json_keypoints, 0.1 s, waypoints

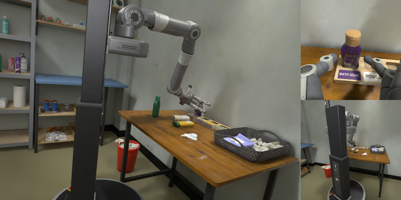R 668 327 870, 84 29 -46, 34 -94 3, 67, tips 0 -46 176, 30 124 158, 0 44 178, -30 121 160. Base. Camera -46 -1096 1162, 23 95 -19, 97 -21 13
{"arm": {"points": [567.1, 291.9, 925.1, 653.3, 367.7, 869.2, 682.7, 286.0, 871.4], "thumb": [0.0, -46.2, 175.6], "index": [30.3, 124.1, 157.5], "middle": [0.0, 44.0, 177.7], "ring": [-30.3, 121.2, 160.1]}, "base": [0.0, 0.0, 0.000]}

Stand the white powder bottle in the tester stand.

{"arm": {"points": [536.6, 285.0, 948.6, 618.8, 358.9, 884.6, 654.1, 280.0, 898.8], "thumb": [0.0, -47.0, 175.6], "index": [30.3, 124.5, 157.4], "middle": [0.0, 44.4, 177.8], "ring": [-30.3, 124.8, 156.7]}}
